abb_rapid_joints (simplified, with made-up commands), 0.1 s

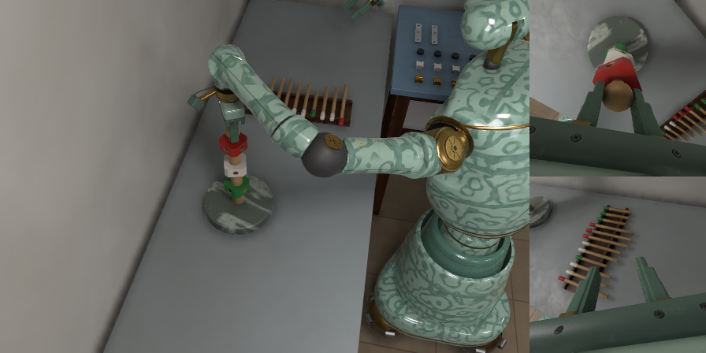R joints 110 52 -86 88 -78 60 -48, 653 -178 265, 37 69 -62, 88 -48 0, 46. L joints 148 61 -119 72 -123 133 15, 530 493 312, 0 0 -100, 83 -56 0, 34. Torso joints 195. Base. Camera -136 1103 1232, 43 -47 -77, -74 -67 -1
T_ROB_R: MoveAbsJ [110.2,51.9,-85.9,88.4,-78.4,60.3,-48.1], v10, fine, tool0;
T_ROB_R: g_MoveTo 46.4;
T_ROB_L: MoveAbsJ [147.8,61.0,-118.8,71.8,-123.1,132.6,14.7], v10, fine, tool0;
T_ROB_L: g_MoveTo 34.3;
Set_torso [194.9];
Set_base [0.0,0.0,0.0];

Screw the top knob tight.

T_ROB_R: MoveAbsJ [110.3,51.9,-85.9,88.5,-78.4,60.2,-48.1], v10, fine, tool0;
T_ROB_L: MoveAbsJ [149.6,60.7,-121.8,72.1,-120.6,130.8,-11.5], v150, fine, tool0;
T_ROB_L: g_MoveTo 29.4;
Set_base [0.0,-0.1,0.0];
